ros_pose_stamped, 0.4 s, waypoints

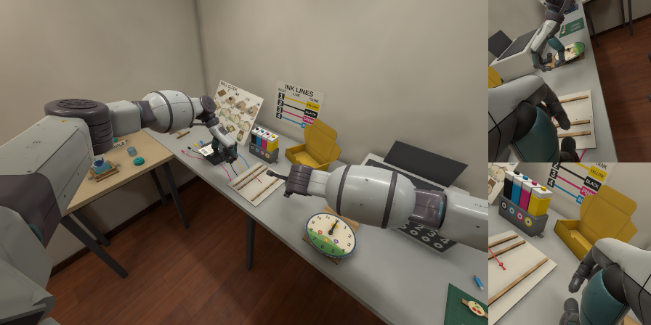R 730 70 86, 9 14 -99, 99 -11 8, 2, tips 24 42 133, 27 75 135, 9 55 93. L 743 379 133, -13 0 -99, 2 100 0, 4, tips 24 -40 133, 26 -76 136, 9 -54 93. Base. Camera 151 33 717, 69 29 -66, 39 -92 0
right_pose: {position: {x: 0.7301, y: 0.0701, z: 0.0860}, orientation: {x: -0.742, y: -0.665, z: -0.080, w: 0.021}}
right_gripper: {position: 0.0024}
right_thumb: {thumb_x: 0.0241, thumb_y: 0.0418, thumb_z: 0.1329}
right_index: {index_x: 0.0266, index_y: 0.0747, index_z: 0.1354}
right_middle: {middle_x: 0.0089, middle_y: 0.0546, middle_z: 0.0926}
left_pose: {position: {x: 0.7428, y: 0.3789, z: 0.1330}, orientation: {x: -0.011, y: -0.998, z: -0.001, w: 0.066}}
left_gripper: {position: 0.0041}
left_thumb: {thumb_x: 0.0240, thumb_y: -0.0403, thumb_z: 0.1331}
left_index: {index_x: 0.0264, index_y: -0.0758, index_z: 0.1356}
left_middle: {middle_x: 0.0088, middle_y: -0.0539, middle_z: 0.0928}
base: {forward: 0.0000, left: 0.0000, turn_left: 0.000}

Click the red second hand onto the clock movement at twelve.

right_pose: {position: {x: 0.7966, y: 0.1889, z: 0.0773}, orientation: {x: -0.549, y: -0.824, z: -0.119, w: 0.066}}
right_gripper: {position: 0.0027}
right_thumb: {thumb_x: 0.0241, thumb_y: 0.0420, thumb_z: 0.1329}
right_index: {index_x: 0.0264, index_y: 0.0754, index_z: 0.1354}
right_middle: {middle_x: 0.0088, middle_y: 0.0547, middle_z: 0.0927}
left_pose: {position: {x: 0.7426, y: 0.3791, z: 0.1322}, orientation: {x: -0.011, y: -0.998, z: -0.001, w: 0.066}}
left_gripper: {position: 0.0043}
left_thumb: {thumb_x: 0.0240, thumb_y: -0.0395, thumb_z: 0.1330}
left_index: {index_x: 0.0267, index_y: -0.0756, index_z: 0.1355}
left_middle: {middle_x: 0.0088, middle_y: -0.0540, middle_z: 0.0923}
base: {forward: -0.0001, left: -0.0001, turn_left: 0.000}
